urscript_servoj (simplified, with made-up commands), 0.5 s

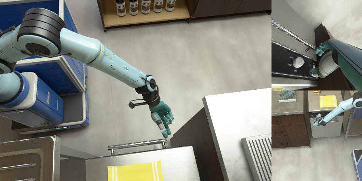R joints -79 50 0 91 -84 32 -34, 575 767 648, 95 27 -17, -24 26 -94, 66, tips 18 15 148, 28 99 149, 7 99 149, -12 48 79, -26 46 71. Camera 707 613 1554, -38 4 -93, 13 99 -1
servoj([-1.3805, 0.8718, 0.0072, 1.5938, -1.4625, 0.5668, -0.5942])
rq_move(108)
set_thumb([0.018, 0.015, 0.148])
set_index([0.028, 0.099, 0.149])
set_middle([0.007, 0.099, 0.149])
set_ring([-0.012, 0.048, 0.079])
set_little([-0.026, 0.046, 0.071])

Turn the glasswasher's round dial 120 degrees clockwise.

servoj([-1.4305, 0.9934, -0.0285, 1.4726, -1.2171, 0.9580, -0.8368])
rq_move(137)
set_thumb([0.018, 0.020, 0.148])
set_index([0.028, 0.090, 0.149])
set_middle([0.007, 0.090, 0.149])
set_ring([-0.012, 0.048, 0.078])
set_little([-0.025, 0.046, 0.071])
